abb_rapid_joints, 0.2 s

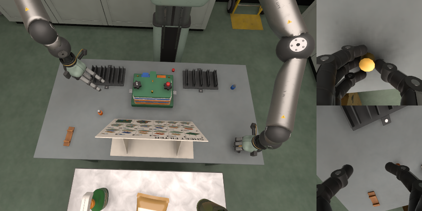R joints 106 85 -126 120 -72 -9 52, 358 -440 154, 1 0 -100, 33 95 0, 51, tips 0 -35 145, 23 102 129, 0 33 147, -23 102 130. L joints 77 26 -121 40 -56 18 11, 640 366 19, 0 0 -100, 21 98 0, 21, tips 0 17 143, 23 -12 145, 0 -22 147, -23 -11 145. Torso joints 864. Base. Camera 777 -79 906, -37 1 -93, -3 100 3
T_ROB_R: MoveAbsJ [106.5,85.5,-126.3,120.3,-71.7,-9.0,51.9], vmax, fine, tool0;
T_ROB_R: g_MoveTo 50.6;
T_ROB_R: Set_thumb [0.0,-35.1,145.0];
T_ROB_R: Set_index [23.0,102.5,129.4];
T_ROB_R: Set_middle [0.0,33.2,146.6];
T_ROB_R: Set_ring [-23.0,101.8,130.0];
T_ROB_L: MoveAbsJ [76.5,25.6,-120.6,39.5,-55.8,18.4,10.8], vmax, fine, tool0;
T_ROB_L: g_MoveTo 20.7;
T_ROB_L: Set_thumb [0.0,16.8,143.4];
T_ROB_L: Set_index [23.0,-11.9,144.7];
T_ROB_L: Set_middle [0.0,-21.6,147.1];
T_ROB_L: Set_ring [-23.0,-10.5,144.7];
Set_torso [863.8];
Set_base [0.0,0.0,0.0];

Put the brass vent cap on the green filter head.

T_ROB_R: MoveAbsJ [106.5,85.5,-126.3,120.3,-71.6,-9.1,51.9], vmax, fine, tool0;
T_ROB_R: g_MoveTo 50.4;
T_ROB_R: Set_index [23.0,102.5,129.5];
T_ROB_R: Set_middle [0.0,33.4,146.6];
T_ROB_R: Set_ring [-23.0,103.7,128.9];
T_ROB_L: MoveAbsJ [78.9,28.2,-119.8,45.8,-56.8,15.9,13.2], vmax, fine, tool0;
T_ROB_L: g_MoveTo 5.9;
T_ROB_L: Set_thumb [0.0,8.8,140.1];
T_ROB_L: Set_index [23.0,-11.4,144.7];
T_ROB_L: Set_middle [0.0,-9.1,143.4];
T_ROB_L: Set_ring [-23.0,-10.5,144.5];
